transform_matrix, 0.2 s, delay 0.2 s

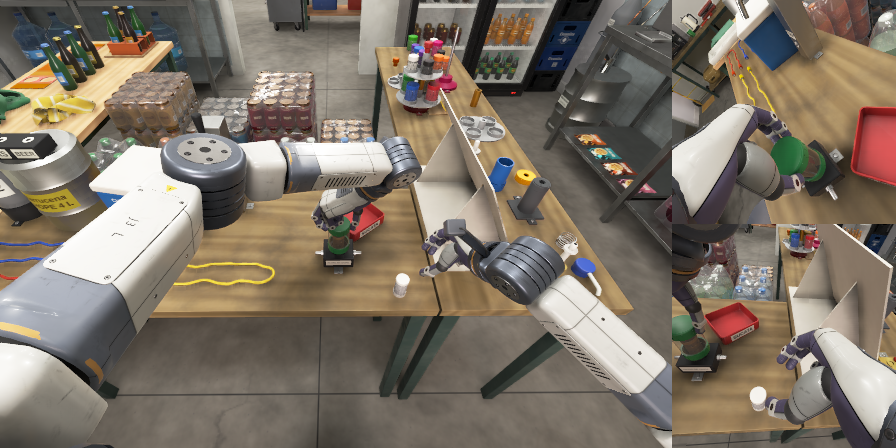R 530 -108 144, 9 49 -87, 98 -19 0, 46, tips 15 16 124, 24 77 125, 6 77 125, -10 40 66, -21 39 60. L 609 88 126, 0 1 -100, 3 -100 -1, 46, tips 17 -15 125, 24 -77 125, 6 -76 125, -10 -43 56, -22 -42 51. Base. Head 10 48. Camera 128 13 660, 67 11 -74, 17 -99 0
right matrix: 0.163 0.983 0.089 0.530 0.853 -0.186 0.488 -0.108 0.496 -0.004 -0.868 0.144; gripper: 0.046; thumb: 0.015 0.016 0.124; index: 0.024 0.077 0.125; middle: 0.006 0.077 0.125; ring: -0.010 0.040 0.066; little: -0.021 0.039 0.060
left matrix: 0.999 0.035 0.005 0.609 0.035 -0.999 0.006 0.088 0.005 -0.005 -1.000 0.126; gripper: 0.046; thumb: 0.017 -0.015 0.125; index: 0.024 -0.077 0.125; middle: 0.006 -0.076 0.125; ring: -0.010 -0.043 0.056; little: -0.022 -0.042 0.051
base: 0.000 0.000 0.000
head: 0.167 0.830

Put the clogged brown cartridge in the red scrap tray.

right matrix: 0.164 0.983 0.089 0.530 0.853 -0.186 0.488 -0.108 0.496 -0.004 -0.868 0.144; gripper: 0.045; ring: -0.010 0.041 0.066
left matrix: 0.999 0.035 0.001 0.609 0.035 -0.999 0.005 0.088 0.002 -0.005 -1.000 0.155; gripper: 0.031; thumb: 0.016 -0.030 0.122; index: 0.023 -0.068 0.124; middle: 0.006 -0.069 0.124; little: -0.021 -0.041 0.052
